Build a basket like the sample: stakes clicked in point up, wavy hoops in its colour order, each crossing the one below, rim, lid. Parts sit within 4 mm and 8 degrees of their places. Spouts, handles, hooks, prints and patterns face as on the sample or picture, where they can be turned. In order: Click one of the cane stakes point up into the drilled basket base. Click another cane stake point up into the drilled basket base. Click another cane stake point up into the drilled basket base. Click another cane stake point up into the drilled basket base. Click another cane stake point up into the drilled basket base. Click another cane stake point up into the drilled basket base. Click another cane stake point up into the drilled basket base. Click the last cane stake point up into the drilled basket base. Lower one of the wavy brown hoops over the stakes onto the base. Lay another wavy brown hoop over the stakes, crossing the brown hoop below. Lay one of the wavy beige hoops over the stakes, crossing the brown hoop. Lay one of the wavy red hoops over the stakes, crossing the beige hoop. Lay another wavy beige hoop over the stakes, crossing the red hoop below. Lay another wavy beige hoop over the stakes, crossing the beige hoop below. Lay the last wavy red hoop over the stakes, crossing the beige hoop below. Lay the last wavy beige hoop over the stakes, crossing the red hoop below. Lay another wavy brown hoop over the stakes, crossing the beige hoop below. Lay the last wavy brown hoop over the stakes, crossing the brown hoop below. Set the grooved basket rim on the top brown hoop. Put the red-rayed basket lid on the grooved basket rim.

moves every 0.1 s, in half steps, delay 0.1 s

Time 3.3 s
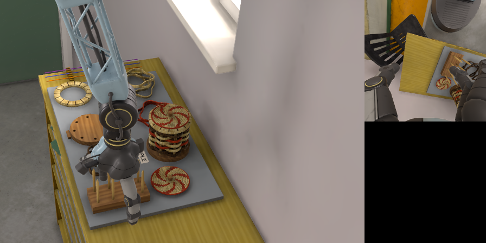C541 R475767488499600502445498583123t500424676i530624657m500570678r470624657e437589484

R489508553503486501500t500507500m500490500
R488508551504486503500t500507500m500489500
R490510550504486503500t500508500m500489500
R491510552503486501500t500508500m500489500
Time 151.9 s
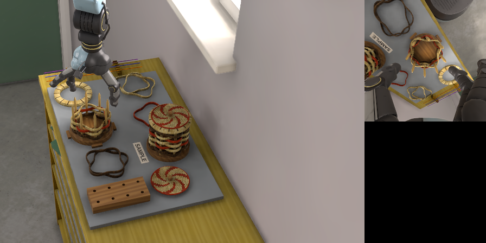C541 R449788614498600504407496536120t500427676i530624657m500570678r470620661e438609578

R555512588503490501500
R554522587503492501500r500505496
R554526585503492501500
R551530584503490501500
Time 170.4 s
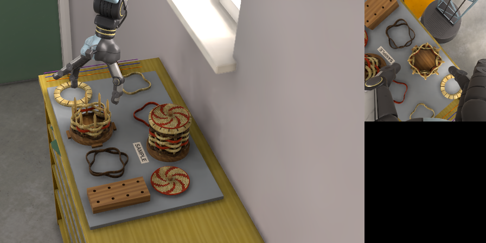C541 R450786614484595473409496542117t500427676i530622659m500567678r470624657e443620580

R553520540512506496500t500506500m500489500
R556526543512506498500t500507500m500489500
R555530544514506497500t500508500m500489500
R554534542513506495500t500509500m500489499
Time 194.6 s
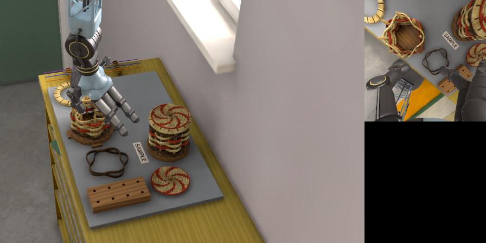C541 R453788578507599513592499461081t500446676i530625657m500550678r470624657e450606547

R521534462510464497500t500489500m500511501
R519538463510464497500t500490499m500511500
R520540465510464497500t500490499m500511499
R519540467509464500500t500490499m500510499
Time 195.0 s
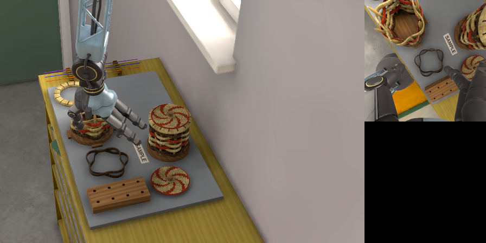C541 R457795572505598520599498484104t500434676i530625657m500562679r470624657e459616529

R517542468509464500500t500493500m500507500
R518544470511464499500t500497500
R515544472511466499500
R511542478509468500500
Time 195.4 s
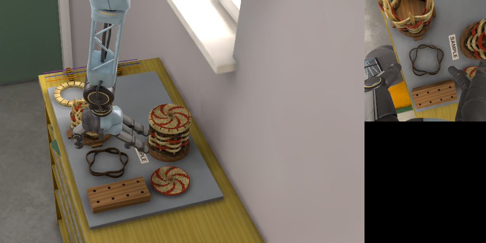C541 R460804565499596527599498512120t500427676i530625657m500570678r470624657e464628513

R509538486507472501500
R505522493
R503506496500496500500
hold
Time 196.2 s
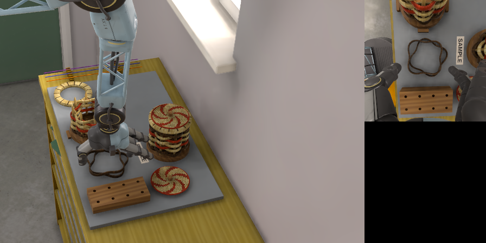C541 R462811562493595530596498528120t500427676i530625657m500570678r470624657e465635507

hold
hold
R501518502
R501534502
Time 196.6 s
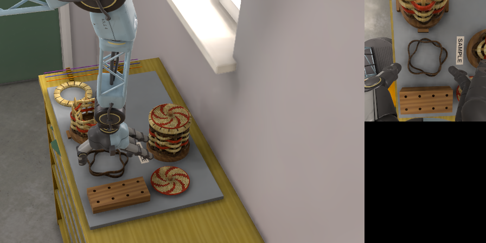C541 R462811562493595530596498528120t500427676i530625657m500570678r470624657e466636507

R501540502
R502534499
R499526498
R500518500
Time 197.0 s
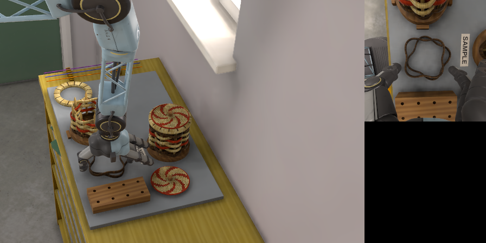C541 R462819563493595530596498528120t500427676i530625657m500570678r470624657e467643508

R500510500
hold
hold
hold
Rt500506500m500497500
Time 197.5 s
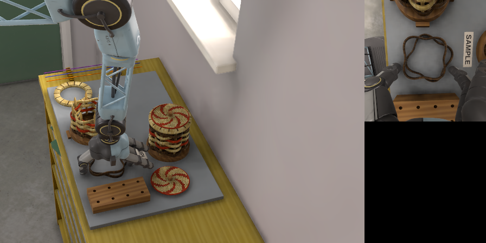C541 R462821563493595530596498528119t500427676i530625657m500570678r470624657e467645508

R500502500t500508500m500495500
Rt500506500
Rt500502500m500495500
Rm500495500
Rt500501500m500495500
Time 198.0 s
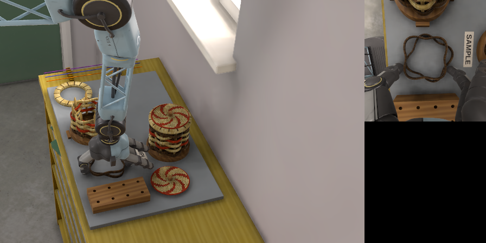C541 R462821563493595530596498528108t500433676i530625657m500565678r470624657e468645508

Rt500503500m500495500
Rt500504500m500499500
Rt500502500m500495500r500499501
Rt500506501i500496503m500488501r500495504
Rt500509501i500492507m500483500r500493506
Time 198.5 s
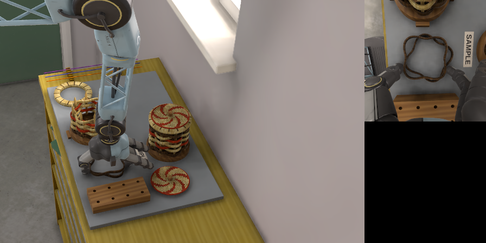C541 R462821563493595530596498528103t500434676i530623658m500561678r470623658e468645508

Rt500510501i500493506r500492506
R500496500t500512500i500492506m500483499r500492506
R500478500i500492506r500492506
R498454501502502499500i500492506r500492505
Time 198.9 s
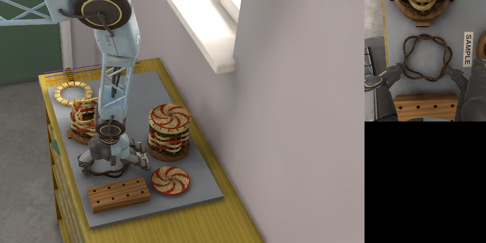C541 R462819563493595530596498528102t500435676i530613666m500560678r470613666e467643508

R496424505500514500500i500492505r500492505
R494402510501526502500i500495503r500492505
R486396525501532502500r500492505
R477402539501536502500i500496502r500492504
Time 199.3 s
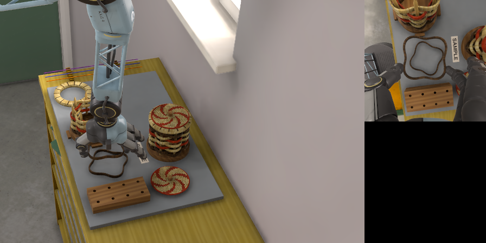C541 R461800565498595531599498512102t500435676i530606671m500560678r470603672e462625507

R468416560501536502500i500495503r500492504
R459434576501536502500
R452458589501536502500i500496502r500496502
R448478595500536500500
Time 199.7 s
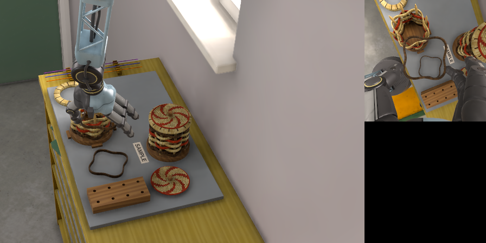C541 R453785580506595531599499484101t500435676i530601674m500560678r470596676e457612519

R449500597500536500500
R453518590501534502500i500498501e510538579
R465528566501526502500e514550553
R478530536500518500500
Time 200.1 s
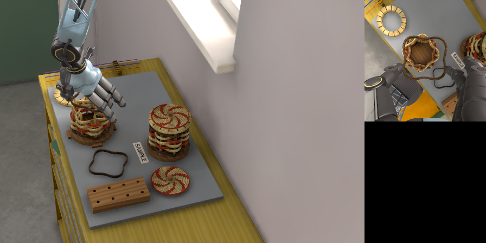C541 R443788599513595529592499460102t500435676i530599675m500560678r470595676e458618536

R490520515
R496508505502502499500
hold
R502498499
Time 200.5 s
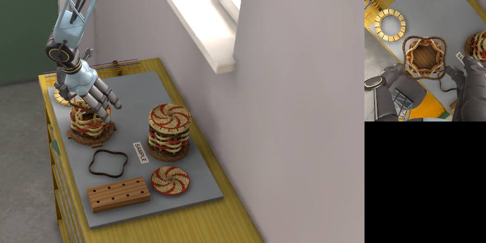C541 R442791601515595529590499457102t500435676i530598675m500560678r470595676e460622538

hold
hold
hold
R500508500499502498500
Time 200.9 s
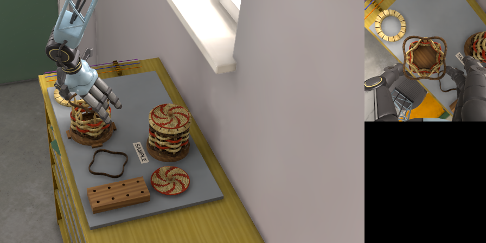C541 R442791601515595529590499457102t500435676i530598675m500560678r470595676e460622538

R498514501498502496500
R498520501
R500522500499500498500
R499522498
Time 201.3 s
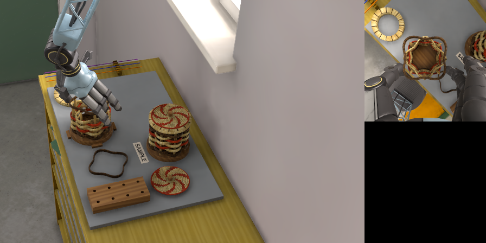C541 R442795601517595528590497456102t500435676i530598675m500560678r470595676e461626539

R500522500
R500522500
R499520498
R499512498
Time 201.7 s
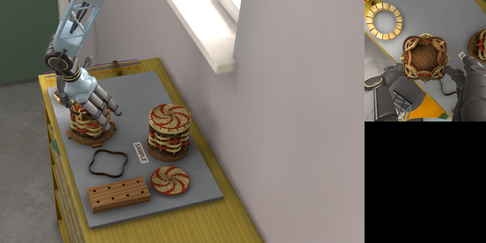C541 R442799601517595528590497456102t500435676i530598675m500560678r470595676e462631540

hold
R500500500
hold
Rt500509501i500499500m500487500
R500500500t500503500m500496500
R500502500t500499500i500501500m500501500
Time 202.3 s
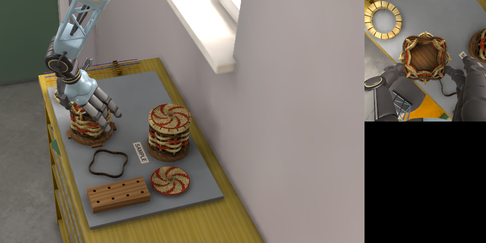C541 R442800601517595528590497456102t500434676i530597675m500560678r470595676e463632540

Ri500501500
Rt500499500
Rt500499500m500501500
R500496500t500497500m500502500
R500480500t500497501m500503500
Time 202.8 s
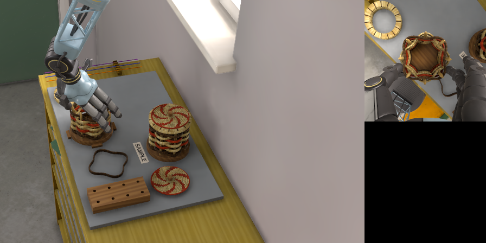C541 R442800601517595528590497456107t500432676i530598675m500563678r470595676e463632540

R500460500i500502499m500502500r500502499
R500452500t500495500i500513492m500504500r500515492
R498456501t500495500i500515491m500506500r500520489
R500474500i500515490r500520488
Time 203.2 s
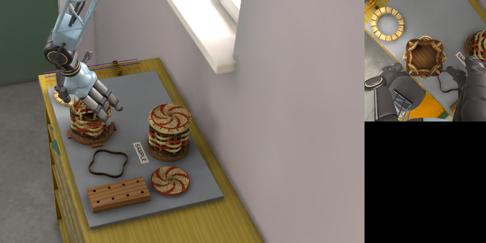C541 R442791601517595528590497456116t500428676i530608669m500567678r470607670e459622539

Ri500513490r500515489
R500500500i500511491r500510492
Rt500501500i500508493
R500498500500498500500t500498499i500505496m500498500r500505495
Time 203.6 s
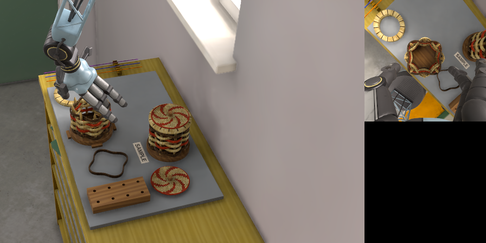C541 R442790601517595528590497456121t500425676i530622659m500570678r470622660e459621540

R500490500498490501500t500501499m500494500r500503497
R502482499498480501500t500505500m500491500
R502476499497472499500t500509500m500489500
R502470499497466499500t500511500m500489500
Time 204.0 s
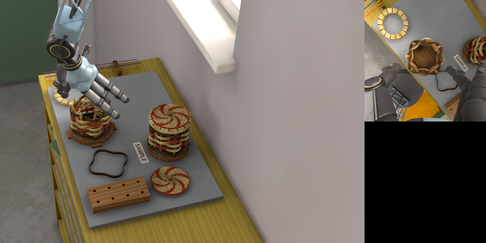C541 R442786601512595529596496472105t500431676i530625657m500559678r470622660e456615541

R502468499496464500500t500510500m500489500
R501468497496464500500t500508500m500489500
R502468499496464500500t500508500m500489495
R502466499496464500500t500508500m500488490
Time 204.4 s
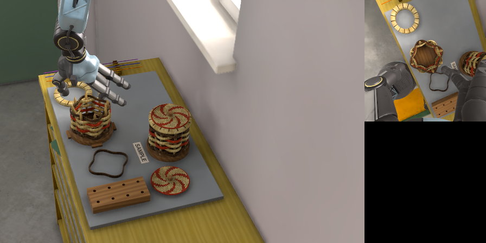C541 R442780601506596528600496495085t500439676i530625657m500547677r470622660e449604545

R504466498497464499500t500509500m500489486
R502468499497462499500t500509500m500490487
R504470495497462499500t500510497m500491492
R504468495497464499500t500511492m500490497
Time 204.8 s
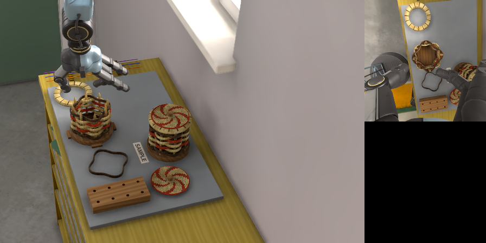C541 R443773600499596527597495523060t500449675i530625657m500533661r470622660e443596547

R502468495496464497500t500511487m500490499
R502468495496464497500t500510485m500489500
R503470494497464499500t500510489m500495500
R505470493497464499500t500509494m500495500
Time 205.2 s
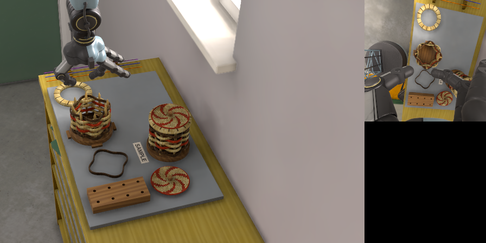C541 R443765599493597523585494552032t500466658i530625657m500521660r470622660e438589548

R505470488498464496500t500507499
R505470488498464496500t500506501
R507476483498462496500t500505501
R511482478498462496500t500506500
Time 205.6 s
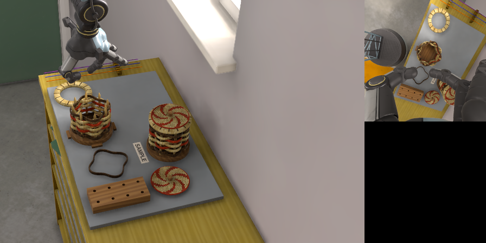C541 R444760596490598520570493571023t500472658i530625657m500519660r470622660e434584546

R509492475499464498500t500506500
R508502473499464498500t500505500
R509514475498464496500t500500499m500499499r500503497
R509522477498464496500t500501498i500498502m500496498r500501499
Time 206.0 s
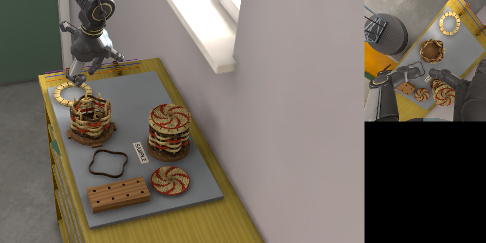C541 R446760590487598516547492588018t500477658i530625657m500518660r470621660e436585542

R507524483499464498500t500502500i500499500m500501500r500503497
R507526483501464497500t500502500i500499500m500498500r500503497
R505528484500464496500t500503499i500497502m500496499r500500499
R503528485500464496500t500501500i500503497m500501501r500505496
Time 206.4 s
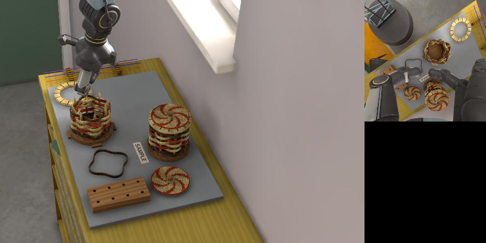C541 R447766586486598512521491597014t500478657i530618662m500516659r470619662e440590541

R505526488500464496500i500506494r500505496
R505528488501464497500r500505496
R505528488503464496500r500504496
R503530489503464496500m500501500r500502498
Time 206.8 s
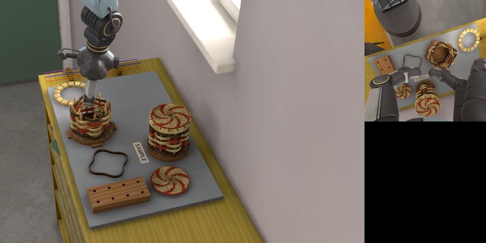C541 R449772584485599509494490599016t500479658i530619662m500518660r470623659e444595542

R502530490502464495500r500502498
R502530490500464496500i500506495r500504496
R503530492501464497500
R504530491503464496500
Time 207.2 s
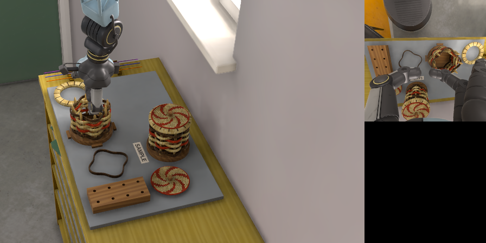C541 R449778582486599506466490594016t500479658i530622659m500518660r470622659e447600543

R504532491503464496500
R503530492504464498500
R502530495504464498500
R503530494503464496500
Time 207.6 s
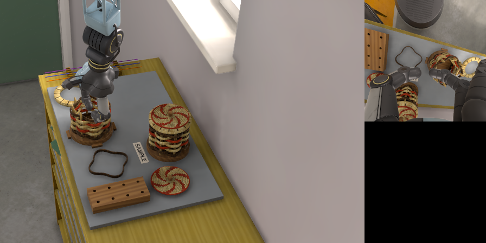C541 R450785580486599504442488581016t500479658i530625657m500518660r470622659e451607543

R502532495503464496500
R500532496504464498500
R500530496504464498500
R502530495504464498500
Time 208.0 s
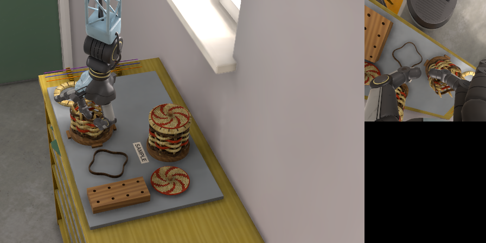C541 R450792579487599503422488561016t500479658i530625657m500518660r470622659e454613545

R501532497504464500500
R501532497504464500500
R503532496504464498500
R501532497504464498500
